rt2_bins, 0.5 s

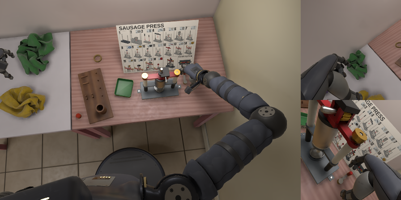R 538 -401 867, 0 0 -100, 91 41 0, 65, tips 15 7 124, 24 87 125, 7 87 125, -10 41 66, -21 39 59. L 600 360 1072, 0 0 -100, -100 0 0, 56, tips 15 2 124, 15 -95 125, 6 -43 74, -10 -40 66, -21 -39 60. Base. Camera 169 -174 1869, 27 -3 -96, -11 -99 0

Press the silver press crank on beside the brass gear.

0 136 126 109 128 129 189 83 128 128 128 128 128 128 128 128 128 128 128 128 128 128 128 128 128 128 128 128 128 108 128 128 128 128 128 128 128 128 128 128 128 128 128 128 128 128 128 128
